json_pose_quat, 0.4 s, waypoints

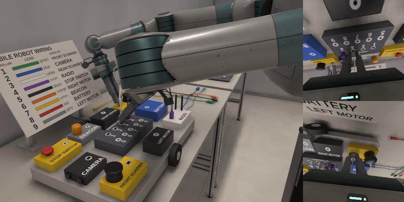R 654 -293 125, -38 18 -91, -42 -91 0, 16. L 603 -109 132, 56 -26 -78, 42 91 0, 16. Base. Camera 476 711 542, 3 -92 -39, -100 -3 0
{"right": {"position": [0.654, -0.293, 0.125], "rotation": [0.048, -0.953, 0.212, 0.212], "gripper": 0.016}, "left": {"position": [0.603, -0.109, 0.132], "rotation": [0.320, 0.203, 0.923, -0.071], "gripper": 0.016}, "base": [0.000, 0.000, 0.000]}

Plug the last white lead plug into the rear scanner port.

{"right": {"position": [0.653, -0.293, 0.111], "gripper": 0.000}, "left": {"position": [0.603, -0.109, 0.118], "rotation": [0.317, 0.203, 0.924, -0.071], "gripper": 0.000}}
